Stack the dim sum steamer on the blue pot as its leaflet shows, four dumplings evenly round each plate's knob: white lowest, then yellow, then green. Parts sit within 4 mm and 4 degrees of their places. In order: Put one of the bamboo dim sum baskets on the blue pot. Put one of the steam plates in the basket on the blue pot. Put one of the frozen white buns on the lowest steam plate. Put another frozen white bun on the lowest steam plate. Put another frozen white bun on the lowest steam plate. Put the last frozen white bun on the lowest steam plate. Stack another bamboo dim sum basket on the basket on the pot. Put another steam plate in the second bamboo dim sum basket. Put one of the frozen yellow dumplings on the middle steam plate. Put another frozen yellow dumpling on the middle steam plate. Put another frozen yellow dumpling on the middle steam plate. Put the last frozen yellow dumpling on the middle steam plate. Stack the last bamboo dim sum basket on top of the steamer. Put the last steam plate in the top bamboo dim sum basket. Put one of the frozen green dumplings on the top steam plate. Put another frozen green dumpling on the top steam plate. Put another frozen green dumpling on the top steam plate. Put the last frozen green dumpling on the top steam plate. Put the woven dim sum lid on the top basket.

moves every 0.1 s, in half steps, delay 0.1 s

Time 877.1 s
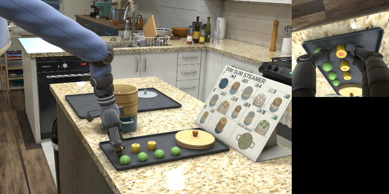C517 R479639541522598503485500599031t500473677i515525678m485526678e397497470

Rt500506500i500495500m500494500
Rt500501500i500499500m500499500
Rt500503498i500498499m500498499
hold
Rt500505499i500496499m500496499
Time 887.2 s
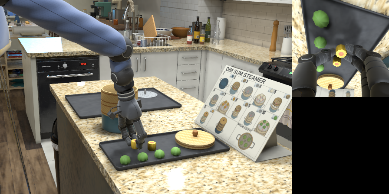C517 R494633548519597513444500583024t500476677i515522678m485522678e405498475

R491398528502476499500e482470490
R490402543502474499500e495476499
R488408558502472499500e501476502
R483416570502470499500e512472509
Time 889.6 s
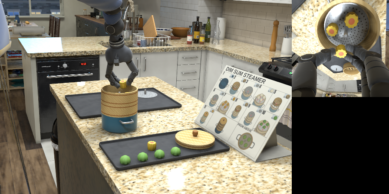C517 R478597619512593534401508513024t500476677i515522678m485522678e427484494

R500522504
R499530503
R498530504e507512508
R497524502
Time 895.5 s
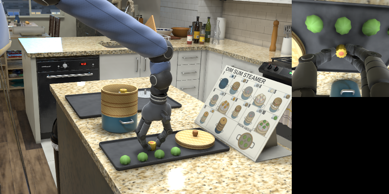C517 R511639556493598516408500460023t500477677i515523678m485522678e432497498

hold
R498474501
R498450501
R496422505498494501500
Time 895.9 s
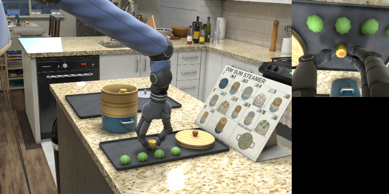C517 R511636556493598516408500460023t500477677i515522678m485522678e431496498

R488404512498486504500e503452505
R480396526497480506500e510444513
R474398538498478508500
R466406552499478510500
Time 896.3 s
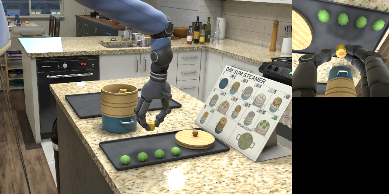C517 R509620558491599514412498452023t500477677i515522678m485522678e430487496

R457416562499476510500
R454426571497476511500
R448434577498474513500e529462541
R444444582500474512500e531468545
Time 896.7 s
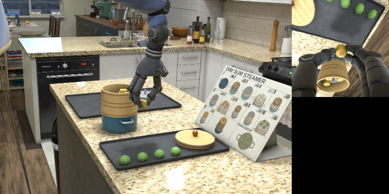C517 R499601571482598510423492437023t500477677i515522678m485522678e432478500

R441450585500474512500e531472545
R439458589501476513500e534460554
R438466592501476513500e536454562
R438472592503476512500e535466560
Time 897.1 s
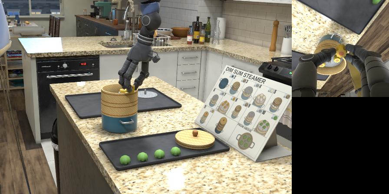C517 R487592588473596506436487424023t500477677i515522678m485522678e437470508

R436480593503476512500e535484556
R435492591503478510500e535498556
R438500587503480510500e535504556
R449518571503486510500
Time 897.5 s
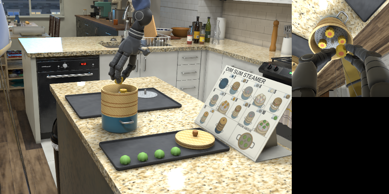C517 R474589607466594502451484414023t500477677i515522678m485522678e444464520

R464534549502490508500
R480540526
R493532509
R498516501
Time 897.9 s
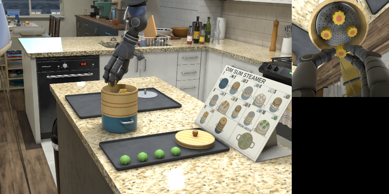C517 R467596616462593500457483411023t500477677i515522678m485522678e449468529

R496504500
hold
hold
R495510503
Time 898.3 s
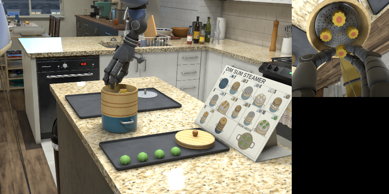C517 R467597615462593501457483411023t500477677i515522678m485522678e450470529

R495522503
R494530501501500497500
R497528502
R496524500
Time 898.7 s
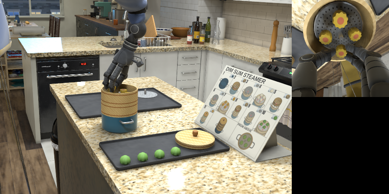C517 R467602616463593501457484411023t500477677i515522678m485522678e450472529

R497516502500500500500
R497506502
R497502502t500502499i500497499
Rt500501500i500499500m500499500
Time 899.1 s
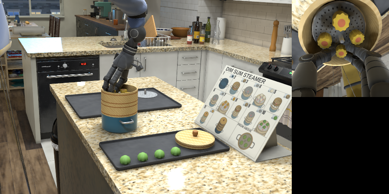C517 R467606615463593501457484411023t500477677i515522678m485522678e451475529

R498498501t500499500i500501500m500501500
Rt500498500i500502500m500503500
Rt500498500i500503500m500503500
hold
Rt500499500i500501500
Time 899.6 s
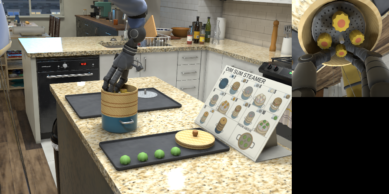C517 R467606615463593501457484411027t500475677i515524678m485525678e451475529

hold
hold
R499476503
R502456503e496474500
R504450502498504497500
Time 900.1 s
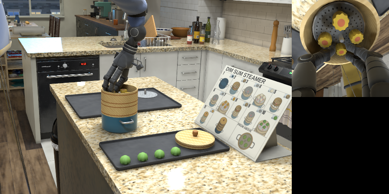C517 R467603616463593501457484411029t500474677i515525678m485525678e451474529

R501458502495510496500
R501468497492520491500
R505478497489530485500
R505486497488534484500
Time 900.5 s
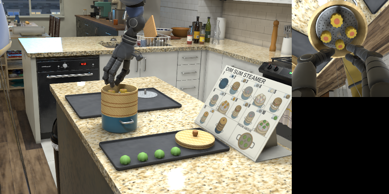C517 R469596615468595501447483417029t500474677i515525678m485525678e448469526

R505490497488534484500
R507490496491534484500
R507490496491536484500t500496500i500503500m500503500e489496481
R507490496493536483500t500488500i500512500m500512500
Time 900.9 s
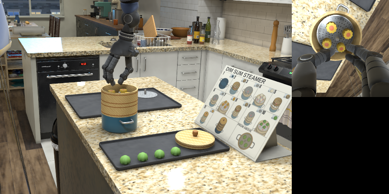C517 R471594614479598501426485435030t500473677i515525678m485526678e446469522

R507492496494536482500t500480500i500520500m500519500
R508496493494534482500t500476500i500525500m500524500
R508498493494534482500t500474500i500526500m500526500
R507500496497534483500t500474499i500527499m500527499
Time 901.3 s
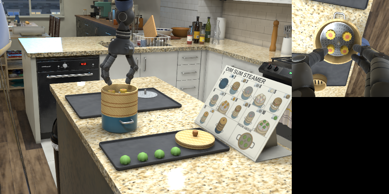C517 R473593612492600500410493457076t500450677i515548679m485548679e444468518

R503504498498530485500t500473499i500526499m500526499
R502504499499520491500t500474499i500526499m500527499
Rt500475498i500526497m500527497
Rt500482496i500520495m500520495
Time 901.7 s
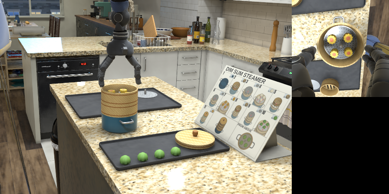C517 R475594611500600500403500475145t500415677i515583678m485583678e442470516

Rt500489496
hold
Rt500497498m500502499
Rt500499499
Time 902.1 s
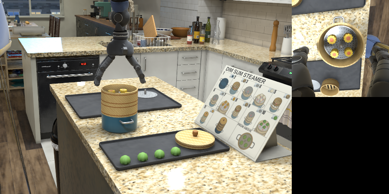C517 R475594612500600500403500474152t500400672i515598674m485598674e442470516

hold
R495492512e503492510
R494484529499504498500
R493482555499510498500
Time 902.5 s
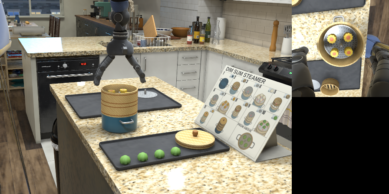C517 R474594613500600500403500475152t500400672i515598674m485598673e443469516

R490490582500514500500
R487498600500518500500
R486504608500520500500e546506587
R485508609500520500500e545508592
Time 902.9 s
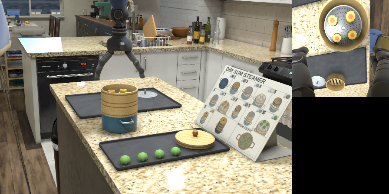C517 R473593630500600500401500486152t500400672i515598674m485598673e450468529

R486510608500520500500e541510590
R485512606502522499500e536518590
R484514607502524499500e534522589
R485516606502524499500e530526591
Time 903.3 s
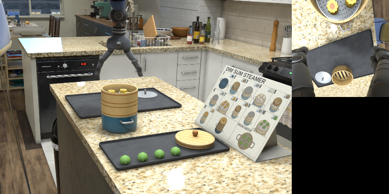C517 R470596653500600499400500502152t500400672i515598674m485598673e459469550

R486518608502522499500e527526593
R486520608502522499500
R487520605500524500500e519524596
R484522604500524500500e512498607
